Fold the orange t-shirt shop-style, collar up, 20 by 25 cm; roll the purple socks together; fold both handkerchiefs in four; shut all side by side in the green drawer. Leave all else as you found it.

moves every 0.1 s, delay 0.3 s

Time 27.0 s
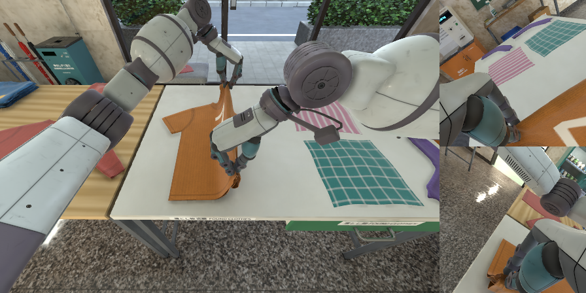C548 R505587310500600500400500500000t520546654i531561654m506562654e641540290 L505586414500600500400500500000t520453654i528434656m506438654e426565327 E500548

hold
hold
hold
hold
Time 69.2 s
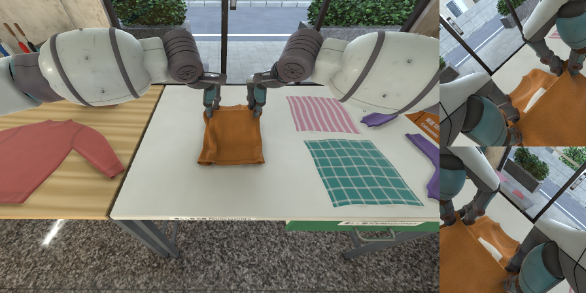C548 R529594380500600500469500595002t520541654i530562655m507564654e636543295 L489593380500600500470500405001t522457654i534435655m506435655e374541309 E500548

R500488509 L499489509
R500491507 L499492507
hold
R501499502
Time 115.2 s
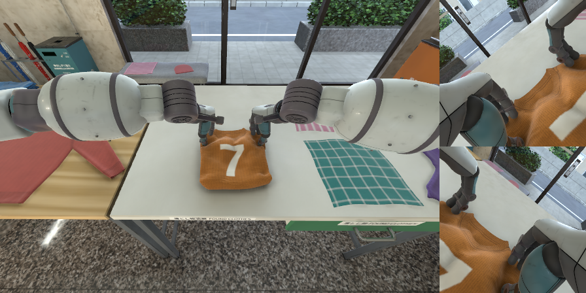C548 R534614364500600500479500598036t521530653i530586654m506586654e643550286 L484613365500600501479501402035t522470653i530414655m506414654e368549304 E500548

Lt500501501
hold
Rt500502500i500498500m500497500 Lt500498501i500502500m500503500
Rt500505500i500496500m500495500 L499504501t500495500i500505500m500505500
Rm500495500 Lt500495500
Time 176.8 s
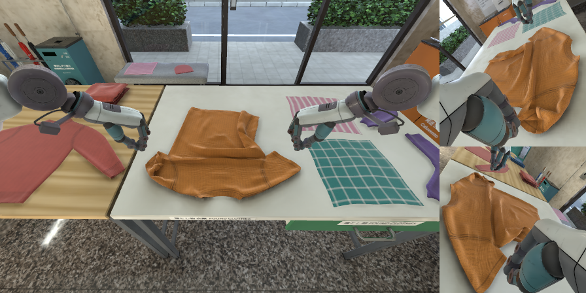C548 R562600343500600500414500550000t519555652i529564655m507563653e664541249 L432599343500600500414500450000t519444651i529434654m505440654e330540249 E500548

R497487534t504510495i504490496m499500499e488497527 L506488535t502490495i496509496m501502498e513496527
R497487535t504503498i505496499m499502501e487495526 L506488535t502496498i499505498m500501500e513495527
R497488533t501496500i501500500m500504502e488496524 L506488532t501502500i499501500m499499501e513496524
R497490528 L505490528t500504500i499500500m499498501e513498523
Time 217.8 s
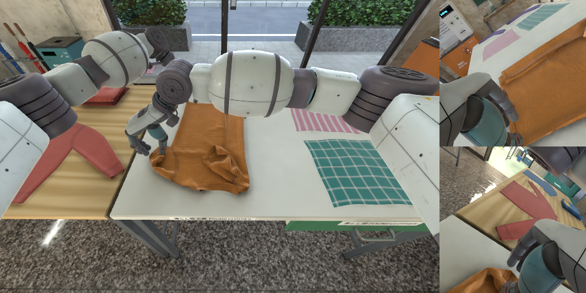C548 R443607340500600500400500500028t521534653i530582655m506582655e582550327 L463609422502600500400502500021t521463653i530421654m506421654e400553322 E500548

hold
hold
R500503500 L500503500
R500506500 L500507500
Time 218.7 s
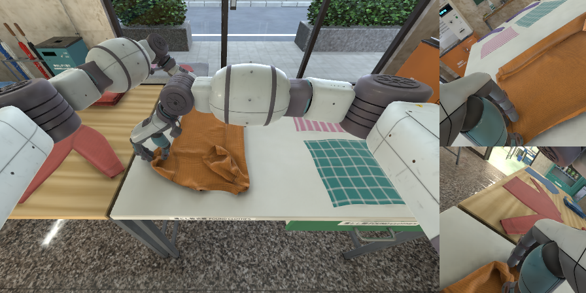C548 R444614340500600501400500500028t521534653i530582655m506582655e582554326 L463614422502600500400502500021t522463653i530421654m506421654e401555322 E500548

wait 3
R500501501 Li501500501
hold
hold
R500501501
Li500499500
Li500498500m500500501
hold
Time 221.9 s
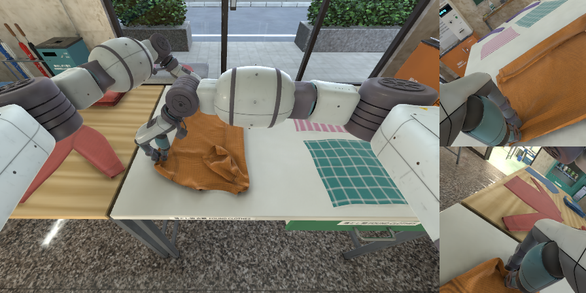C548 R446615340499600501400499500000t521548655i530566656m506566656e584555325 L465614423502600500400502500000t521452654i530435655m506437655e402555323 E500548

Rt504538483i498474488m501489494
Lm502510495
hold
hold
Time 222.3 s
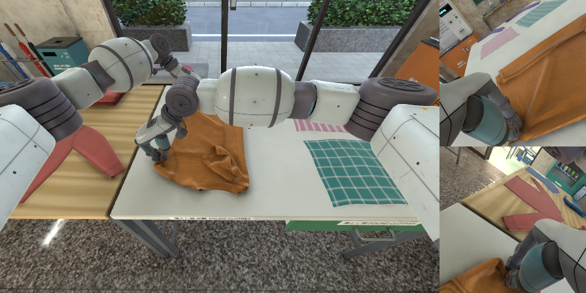C548 R446615341500600501400500500000t521548654i531564655m506563654e584555325 L465614423501600500400501500000t521451654i531436655m505438654e402555323 E500548

R501500501 L500503500
R503496500 L501501500
R504491500 L501498501
R504487500e504490500 L502495500
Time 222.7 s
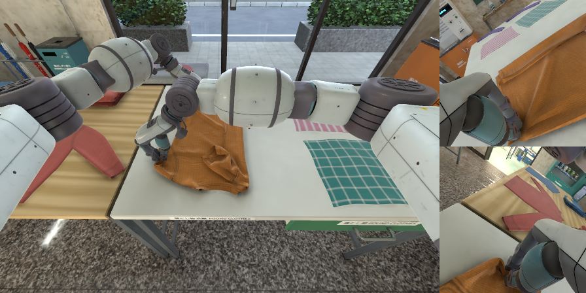C548 R446615340500600501400500500000t521549654i531565656m505563654e584555325 L465614423501600500400501500000t520450654i531437655m506437654e402555323 E500548

R505484500e505488500 L502493500
R506484499 L501493500
R508485499 L502493500
R509486500 L504493500
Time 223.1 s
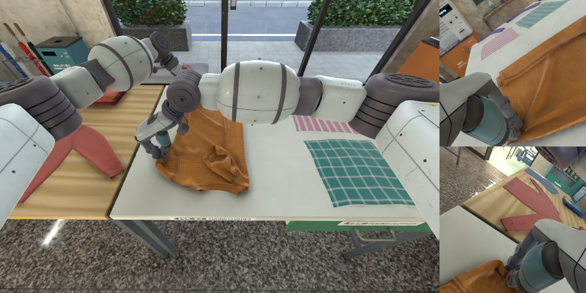C548 R448611340500600501400500500000t521549654i531565656m505563654e586553325 L466612422502600500400502500000t521450654i531438655m506437654e402554323 E500548

R511487500 L505493500
R512488500 L505494500
R512489500 L505494500
R513489500 L505495500
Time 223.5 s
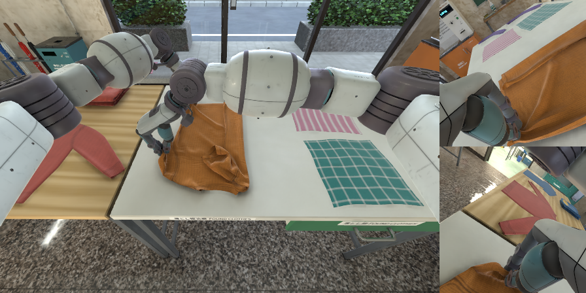C548 R452604340499600501400499500000t521549654i531565656m505563654e589549324 L467609422502600500400502500000t521450654i531438655m506437654e402553323 E500548

R514490499 L506496500
R514491499e511491496 L506496500
R515492500 L506496500
R514491500 L506495500
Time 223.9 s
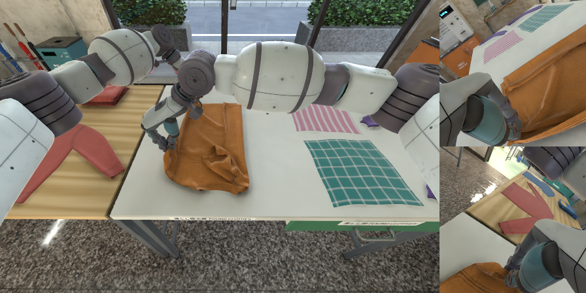C548 R457599340499600501400499500000t521549654i531565656m505563654e594547323 L469607422502600500400502500000t521450654i531438655m506437654e403552323 E500548

R515492500 L507496500
R515492500 L507496500
R513492500 L506496500
R511492499 L505496500
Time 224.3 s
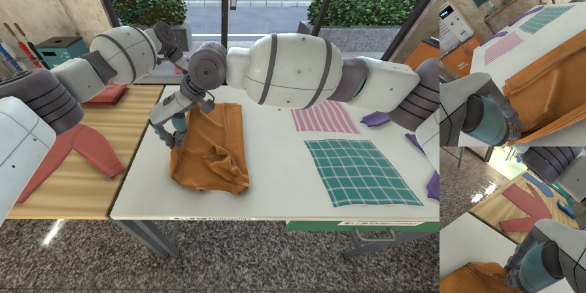C548 R463596340499600501400499500000t521549654i531565656m505563654e600545320 L472605422502600500400502500000t521450654i531438655m506437654e404551324 E500548

R509494499 L504497500
R508496500 L503498500e501496501
hold
hold
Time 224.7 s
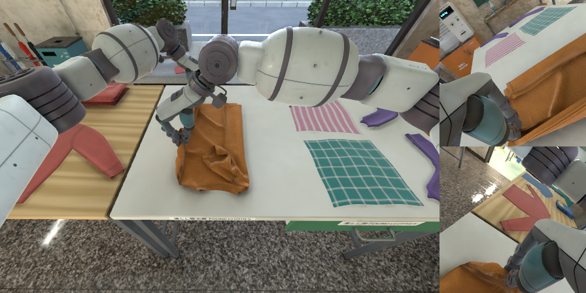C548 R469592339499600501400499500000t521549654i531565656m505563654e605544318 L475603422502600500400502500000t521450654i531438655m506437654e406550325 E500548

hold
hold
hold
hold
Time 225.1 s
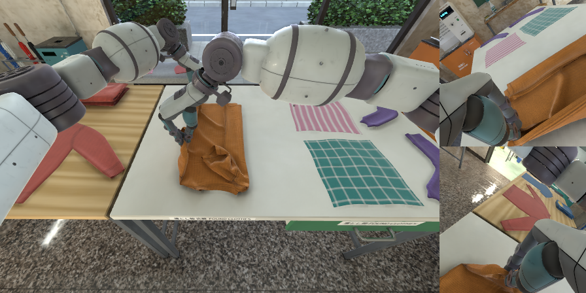C548 R470591339499600501400499500000t521549654i531565656m505563654e607543317 L475603422502600500400502500000t521450654i531438655m506437654e406549325 E500548

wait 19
R504500500 L502500500
R508500499 L503500500
R511501499 L505501500
R513501499e510499494 L506501500
R514502499e512498493 L507501500
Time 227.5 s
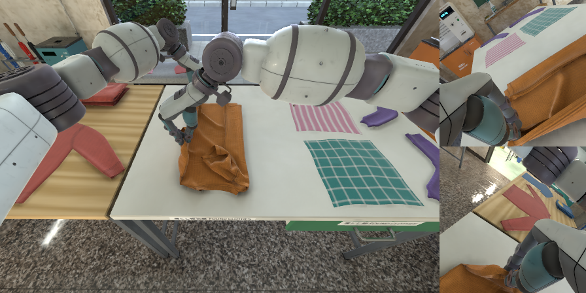C548 R471592339500600501400500500000t521549654i531565656m505563654e607543317 L475603422502600500400502500000t521450654i531438655m506437654e406549325 E500548

R515502499 L507501500
R515502499 L507501500
R515502499 L507501500
R515504499 L507502500
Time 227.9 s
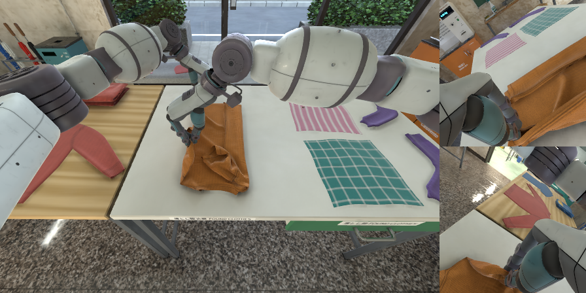C548 R476592339499600501400499500000t521549654i531565656m505563654e612543314 L478603422502600500400502500000t521450654i531438655m506437654e407550325 E500548

R515506499 L507503500
R514507499 L507503500
R513507500 L506503500
R512508499e509501493 L506503500
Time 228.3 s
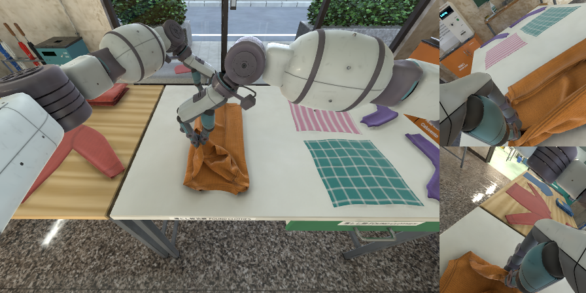C548 R483593339499600501400499500000t521549654i531565656m505563654e617544311 L481604422502600500400502500000t521450654i531438655m506437654e409550326 E500548

R512509499e509501493 L506504500
R512510499e508502493 L506504500
R511511499 L505504500
R510510499 L505504500
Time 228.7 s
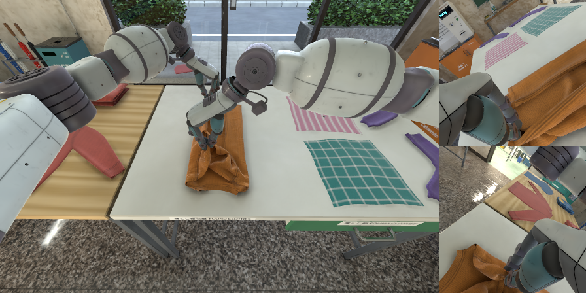C548 R488596338499600501400499500000t521549654i531565656m505563654e622546307 L484605422502600500400502500000t521450654i531438655m506437654e411551326 E500548

R508509499 L505505500
R506507500 L504503500
R505505500 L502502500
R503502500 L501501500
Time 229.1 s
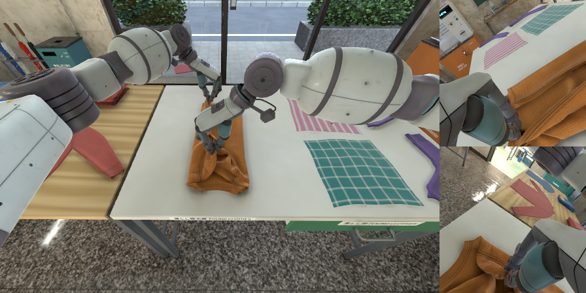C548 R493601338499600500400499500000t521549654i531565656m505563654e626548304 L486607422502600500400502500000t521450654i531438655m506437654e412552327 E500548

hold
R500500500
hold
hold
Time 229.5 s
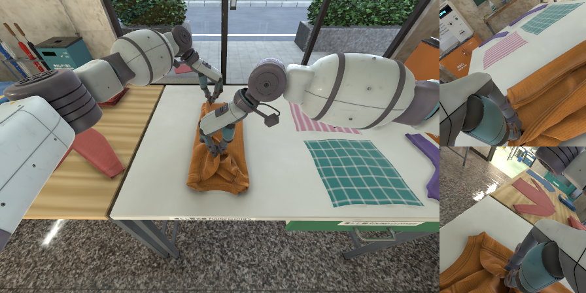C548 R495603337499600501400499500000t521549654i531565656m505563654e628549302 L487608422502600500400502500000t521450654i531438655m506437654e413552327 E500548

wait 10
R501504500 L500502500
R501509500 L500504500
R502511500 L500506500
R501510500 L500505500
R501510500 L500505500
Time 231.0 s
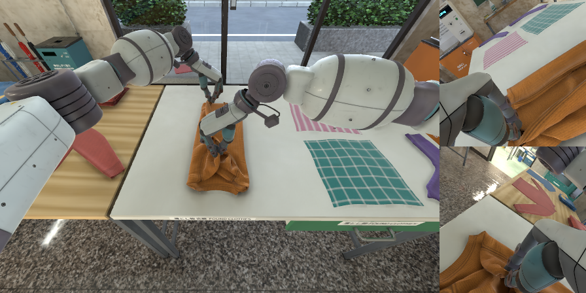C548 R495604338500600501400500500000t521549654i531565656m505563654e628549302 L487608422502600500400502500000t521450654i531438655m506437654e413552327 E500548

R501509500 L500504500
R501506500 L500503500
hold
hold
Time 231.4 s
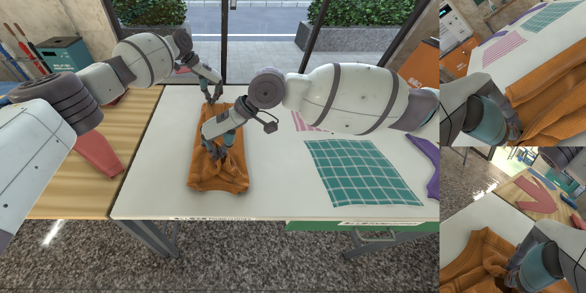C548 R496609337500600500400500500000t521549654i531565656m505563654e628552302 L487611422502600500400502500000t521450654i531438655m506437654e414554327 E500548

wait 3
R501500500t504535485i498476489m501491495 Lt505465485i498520491m500509495
R502500500t503521491i499488494m501500497 L502500500t503479491i498509495m500501497
R503500500t501498498i499506499m501512500 L503500500t502501497i499492499m500490499
R503500500t500485499i500516500m501514500 L504500500t502514499i501484501m501486500e501497500
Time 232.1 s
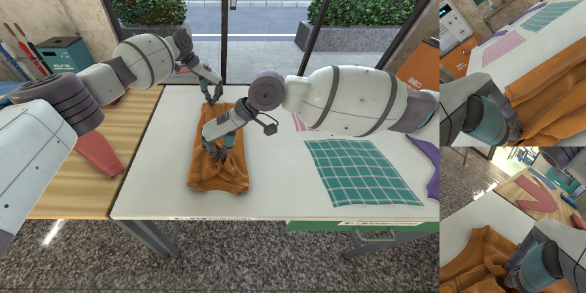C548 R496610338500600500400500500000t521549654i530565656m505563654e628552301 L487611422502600500400502500000t520450654i531438655m506437654e414554326 E500548

R504500500t501482500i499519500m500517501 L504500500t501518500i501480502m500485501e501497500
R504500500t500484501i500514499m500511501 L506500500i501488500e503498501
R505500500t500494500i500504499m500505501 L506500500t500506501i500497499m500496501
R505500500t500499500 L507500500
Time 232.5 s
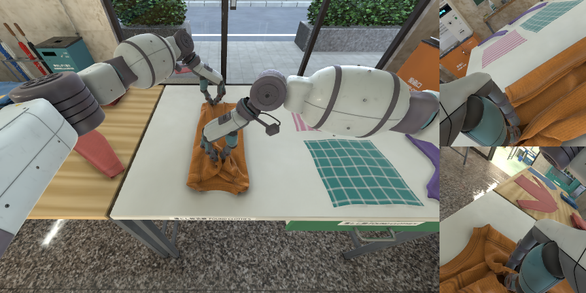C548 R497610337499600500400499500012t521543653i530575655m506575654e629552301 L488611422502600500400502500008t522455652i530427655m506426653e414554327 E500548

R506500500t500501500i500498500 L508500500t500499500
R506500500e503497497 L509501500t500499500
R506500500e503497497 L509500500
R506500500e503497497 L509500500
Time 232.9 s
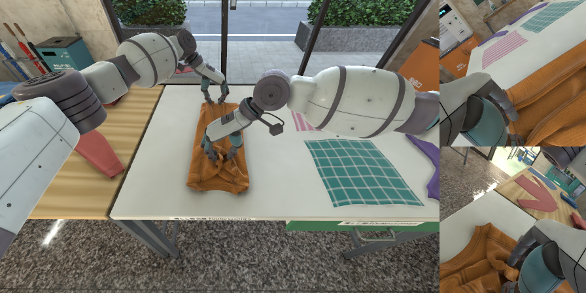C548 R499609337499600501400499500030t521533653i530583654m506583655e630552299 L491611422502600500400502500025t522465653i530420654m506419655e416553327 E500548

R507501500 L509500500
R507499500 L509499500
R507493500 L508494500
R506488500 L506491500
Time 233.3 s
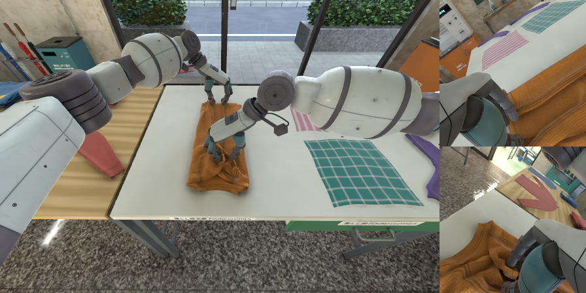C548 R502610337500600500400500500029t521533653i530582654m506583655e632552298 L495611422502600500400502500024t522465653i530420654m506419655e418553328 E500548

R503490500 L503492499
hold
hold
L500501501
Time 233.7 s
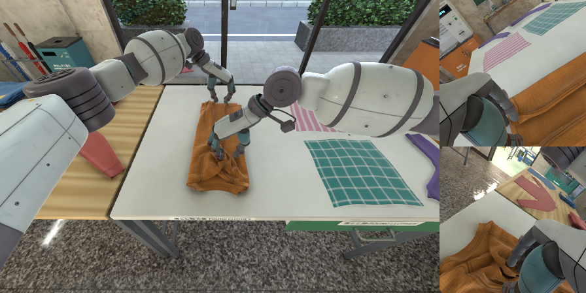C548 R505606338499600501400499500029t521533653i530582654m506583655e634551296 L498609422502600500400502500024t522465653i530420654m506419655e420552328 E500548

hold
hold
hold
hold
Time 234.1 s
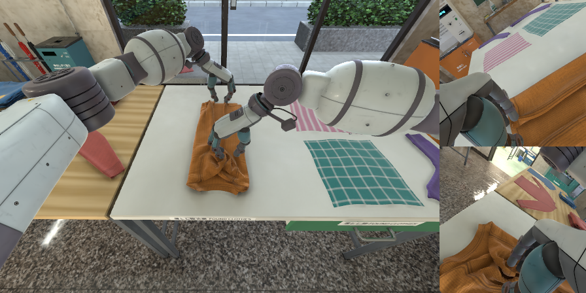C548 R505606337500600500400500500029t521533653i530582654m506583655e634550296 L498608422502600500400502500024t522465653i530420654m506419655e420552328 E500548

R500500499
hold
hold
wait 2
R503491501t500496500i500504500m500504500 L500491500t500504500i500496500m500496500
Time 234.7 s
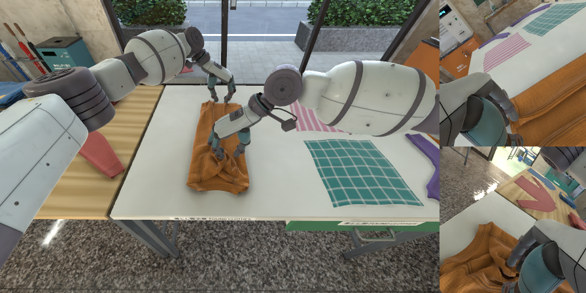C548 R505606337500600500400500500029t521533653i530582654m506583655e634550296 L498608422502600500400502500024t522465653i530420654m506419655e420552328 E500548

R507482501t500493500i500508500m500508500 L500481499t500507500i500493500m500493500
R510474503500502500500t500490500i500511500m500510500 L499470498500499500500t500510500i500490500m500490500
R513473507500504500500t500489500i500511500m500511500e508485494 L497467495500497500500t500511500i500489500m500489500e486482499
R516478517500509500500t500488500i500511500m500511500e508485493 L488473489500492500500t500511500i500489500m500489500
R518486526499514500500t500488500i500511500m500511500 L478483482500486500500t500512500i500489500m500489500
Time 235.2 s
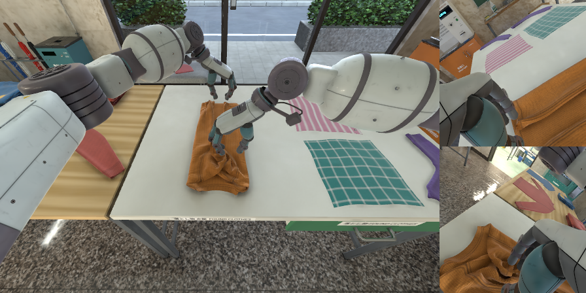C548 R507601338499600501400499500039t521529653i530588654m506588655e635549295 L498603422502600500400502500034t522469653i530415654m506415655e420550328 E500548

R518492531499517500500t500488500i500511500m500511500 L473491478500483500500t500512500i500489500m500489500
R517495531500517500500t500491500i500508500m500508500 L473494477500483500500t500511500i500489500m500489500
R517497530501517500500 L474496477499483500500
R518497530501517500500e504493496 L474497478499482499500t500504500e455490477
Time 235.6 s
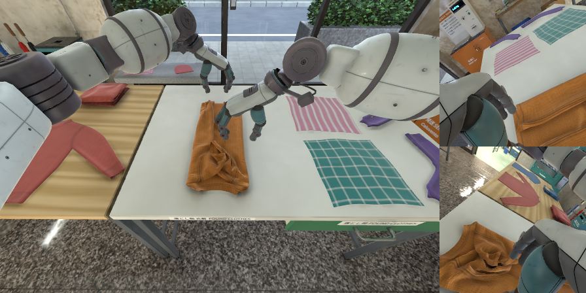C548 R514593346499600500401499516067t521515653i530602654m506602655e639543292 L492593417501600500401501485061t521483653i530401654m506401655e406544325 E500548

R518497530500517499500e503492497 L474497478499482499500e458488476
R517496531500518499500e501494499 L473497478500483500500e461488475
R516497531501517500500e501496499 L473497478500483500500e465489476
R517497530501517500500e500496500 L474497478499483500500e467490475
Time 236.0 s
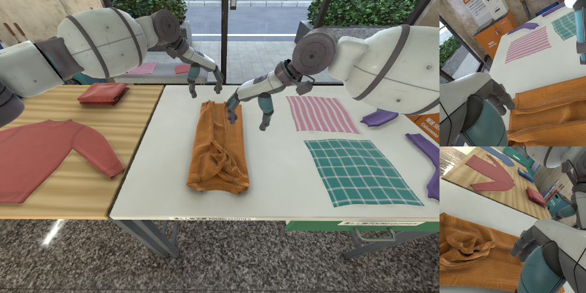C548 R521591359499600500409499541079t521508653i530608654m506608655e641542290 L481591407501600500409501459079t521492653i530392654m506392655e384541316 E500548

R518497530500517500500e499496501 L474497478499483500500e470490476
R517497530501517500500e497496503 L474496479499483501500
R515498528501516499500 L476497480499484501500
R513497524501514499500 L479497482500486500500
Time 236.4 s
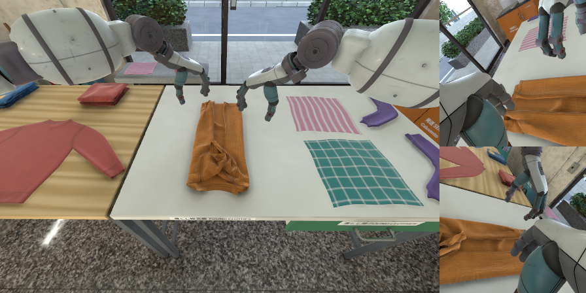C548 R529590372499600500422500563080t521508653i530608654m506608655e641540289 L469590397501600500422501437080t521492653i530392654m506392655e369536305 E500548

R511498520501511500500 L483500486500489500500
R508498515501508500500 L487498490500492500500
R505500508500505500500 L494499494499496501500
R502500503
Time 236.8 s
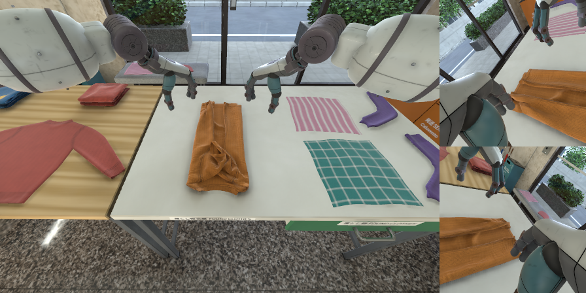C548 R535589384500600500438500578080t521508653i530608654m506608655e640539291 L460589389500600500438501421080t521492653i530392654m506392655e358533295 E500548

L501500500
L500500501500500500500
R498500498t500503500i500497500m500498500 L500500499t500498500i500502500m500502500
R495501493500499499500t500507500i500494500m500495500 L500500493t500494500i500506500m500505500
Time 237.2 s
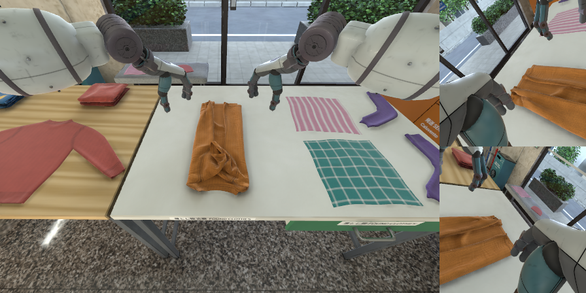C548 R537589387499600500443500582080t521508653i530608654m506608655e639539292 L457589387500600500443500418080t521492653i530392654m506392655e355532292 E500548

R491502488t500510500i500491500m500491500 L499501487500501500500t500491500i500509500m500509500
R486503482500499500500t500511500i500490500m500490500e500498500 L499501481t500489500i500511500m500510500
R483503478500498500500t500511500i500489500m500489500e500498500 L498502477500501500500t500489500i500511500m500511500
R481503476500498500500t500508500i500495500m500495500e500500500 L498502474500502500500t500491500i500511500m500511500
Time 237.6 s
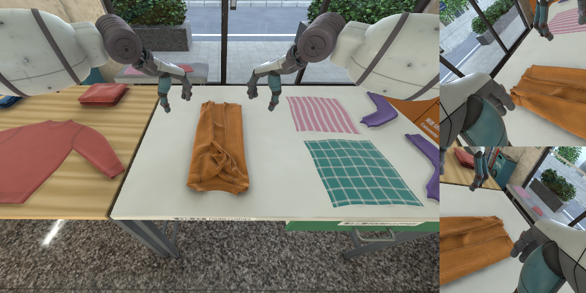C548 R535589385500600500442500582072t521512653i530604654m506605655e639539291 L457589385500600500442500418073t521489653i530396654m506395655e354532291 E500548

R480505475500498500500t500502500i500495500m500495500e499502501 L499502473t500491500i500511500m500511500
R480506474500498500500t500502500m500497500e499502501 L499502473499502500500t500491500i500511500m500511500
R480505474500498500500t500504499i500496499m500497499e498502502 L499503473499502500500t500490500i500504500m500506500
R480504474500497500500t501500500i500499500m500499500e497501503 L499502473t500497500i500504500m500505500
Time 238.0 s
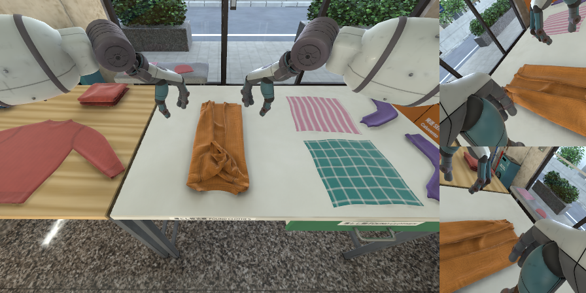C548 R528590376500600500440500580049t521524653i530593654m506594655e640538291 L456590375500600500441500419047t521477653i530410654m506408655e350533286 E500548

R480504474t500502500i500499500m500499500e498501503 L498503472500502500500t500496500
R480504474499498501500t501508499i500495500m500497500e496502504 L498503472t500498499i500503500m500502499
R479504475499498500500t499500500i500501500m500500499e495502506 L499502473499502500500t501491498i500506499m500504499
R480506475500498500500t500498500m500501500e494503506 L499502473499502500500t500499500i501500500m500501500
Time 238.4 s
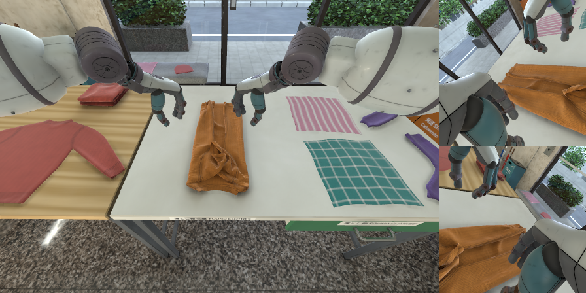C548 R519592364500600501438499578045t522525653i530590654m506591654e639539292 L456590363500600500439500421030t522468654i530417655m506417655e345533280 E500548

R480507475500498500500e495503506 L499503473t500496499i500502499m500502499
R480507475499498500500 L499503472500502500500t499503501i500497501m500498500
R480509476499498500500 L499503472e492499485
R480514479500498500500 L498502473499502500500
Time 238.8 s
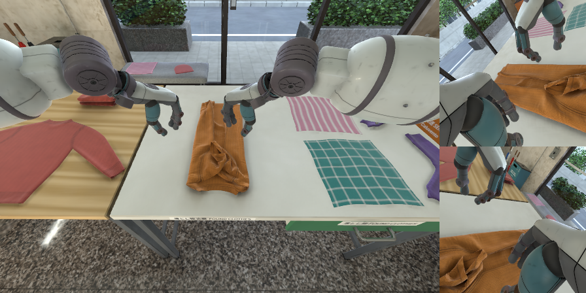C548 R511594353500600501436499577043t521526653i530590654m506590654e637540294 L456591351500600500437500423022t522463653i530421654m506420654e341534273 E500548

R482519482500498500500 L498502474499502500500
R487522489 L499502475
R493523496 L499502478499501500500
R496521500 L500501482
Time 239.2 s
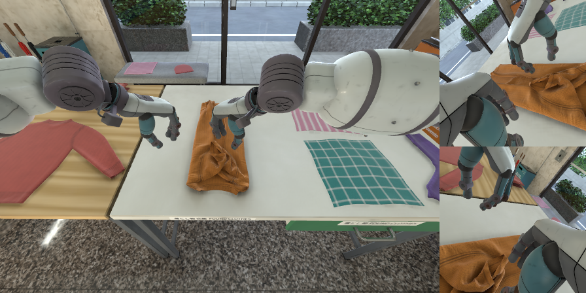C548 R502599344500600501434500575045t522525653i530591654m506591654e633542298 L455592339500600500435500424026t521465653i530419655m506419654e337534266 E500548

R497516501e496507502 L500501487500501499500
R498509500e498502501 L500501493
R499503500
hold
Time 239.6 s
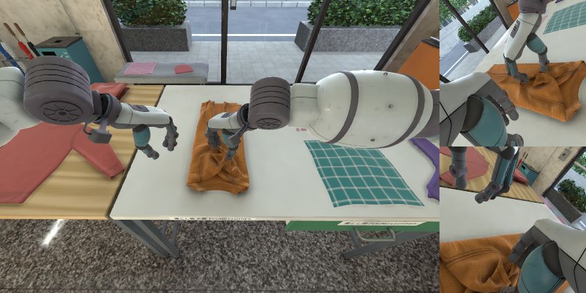C548 R499608342500600500433500574045t522525653i530591654m506591654e631548300 L455593330500600500434500425026t521465653i530418655m506419654e335535261 E500548

hold
R500504500
R500508500
R500510500
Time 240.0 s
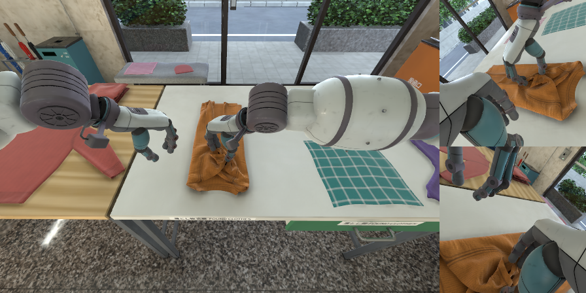C548 R499610342500600500433500574045t522525653i530591654m506591654e630549300 L455594329500600500433500425026t521465653i530418655m506419654e334535259 E500548

R500510500
R500508500
R500505500
hold
